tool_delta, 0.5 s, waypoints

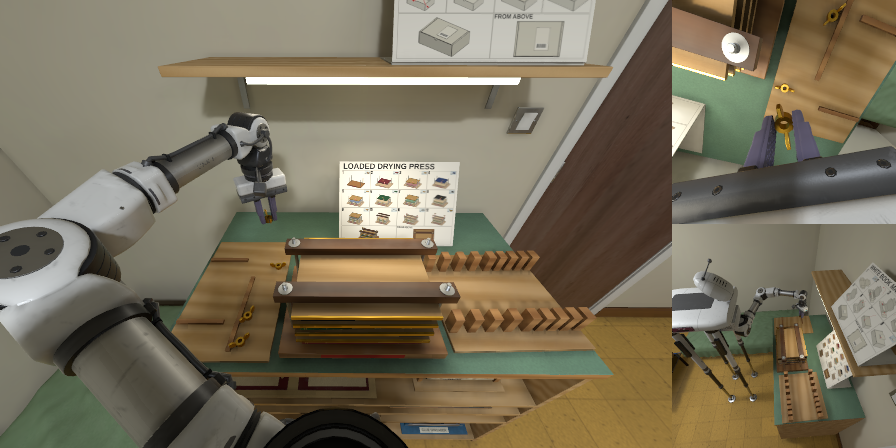R -180 378 497, -1 100 0, -86 0 -50, 20. Base. Head 0 39. Camera 613, 0 63 78, 100 0 0

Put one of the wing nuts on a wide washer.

R632338481500501500480 B500500500
